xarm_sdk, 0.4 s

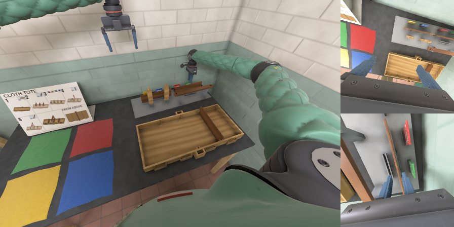R 936 -511 143, 0 0 -100, 100 1 0, 26. L 797 -27 508, 0 0 -100, 0 -100 0, 110. Base. Head -20 48. Camera 142 -31 712, 62 -23 -75, -34 -94 0
right.set_servo_cartesian([935.7, -511.3, 143.2, -179.8, -0.2, 90.7])
right.set_gripper_position(204)
left.set_servo_cartesian([796.9, -26.6, 507.7, -179.9, 0.1, 0.0])
left.set_gripper_position(850)
base.move(0.0, 0.0, 0.0)
head.move(-20.1, 48.0)

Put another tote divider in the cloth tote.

right.set_servo_cartesian([937.5, -512.2, 78.0, -180.1, -0.1, 90.9])
left.set_servo_cartesian([796.3, -27.0, 508.2, -179.9, 0.1, 0.0])
